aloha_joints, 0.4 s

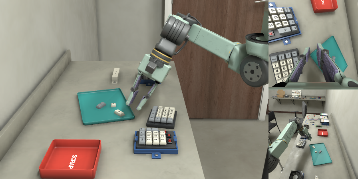R joints 43 102 -68 132 -93 86 10, 624 194 78, 44 22 -87, 89 -19 41, 22. Torso joints 573. Base. Camera 467 1071 498, 17 -91 -39, -98 -18 -1
[0.756, 1.780, -1.182, 2.312, -1.625, 1.494, 0.179, 0.18, 0.573, 0.000, 0.000, 0.000]

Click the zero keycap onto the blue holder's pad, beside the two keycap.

[0.731, 1.787, -1.255, 2.044, -1.476, 1.594, -0.779, 0.18, 0.573, 0.000, 0.000, 0.000]
